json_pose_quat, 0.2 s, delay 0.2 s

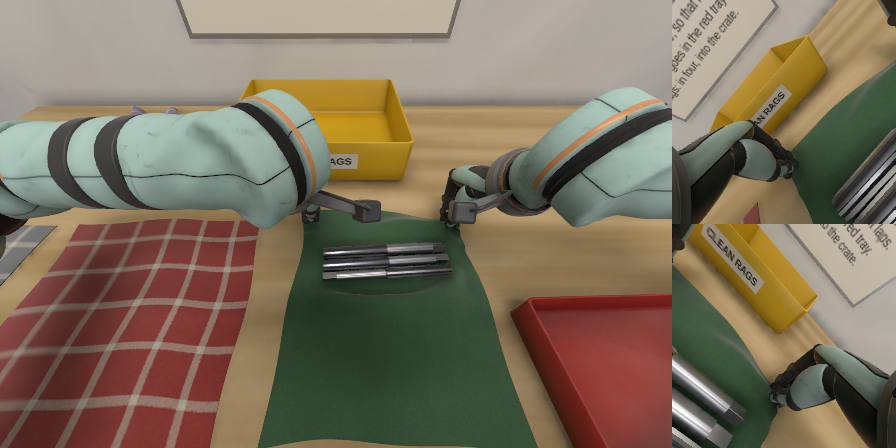R 524 -169 22, 2 1 -100, 100 0 2, 0, tips 12 33 105, 18 40 105, 3 39 104. L 526 36 23, 3 0 -100, -100 0 -3, 0, tips 12 -40 103, 18 -40 105, 4 -37 105. Base. Head 0 28. Camera 286 -1 298, 63 0 -77, 0 -100 0
{"right": {"position": [0.524, -0.169, 0.022], "rotation": [0.005, 0.706, 0.708, 0.010], "gripper": 0.000, "thumb": [0.012, 0.033, 0.105], "index": [0.018, 0.040, 0.105], "middle": [0.003, 0.039, 0.104]}, "left": {"position": [0.526, 0.036, 0.023], "rotation": [0.010, -0.707, 0.707, -0.010], "gripper": 0.000, "thumb": [0.012, -0.040, 0.103], "index": [0.018, -0.040, 0.105], "middle": [0.004, -0.037, 0.105]}, "base": [0.000, 0.000, 0.000], "head": [0.001, 0.487]}

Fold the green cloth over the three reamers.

{"right": {"position": [0.523, -0.169, 0.033], "thumb": [0.016, 0.063, 0.089], "index": [0.015, 0.021, 0.094], "middle": [0.004, 0.031, 0.100]}, "left": {"position": [0.525, 0.036, 0.033], "rotation": [0.009, -0.707, 0.707, -0.009], "thumb": [0.013, -0.039, 0.104], "index": [0.018, -0.040, 0.104], "middle": [0.004, -0.042, 0.105]}}
